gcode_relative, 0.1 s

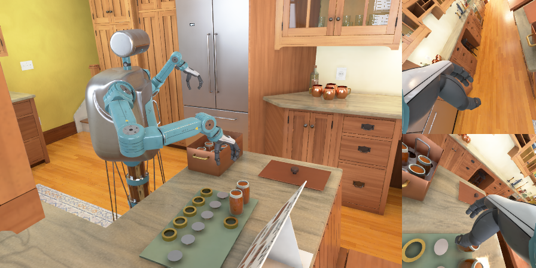R 475 -319 175, 0 1 -100, 86 52 0, 61, tips 15 9 125, 24 85 126, 6 85 126. L 326 474 322, 0 0 -100, -99 -15 0, 44, tips 15 -18 124, 24 -76 125, 6 -76 126. Base. Camera 408 -1462 735, -3 93 -36, 100 1 -5

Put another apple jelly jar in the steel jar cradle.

T1 G91 G1 X4.5 Y-22.5 Z-4.3 A0.0 B0.0 C0.0 S61.0
T2 G91 G1 X0.0 Y0.0 Z0.0 A0.0 B0.0 C0.0 S43.8
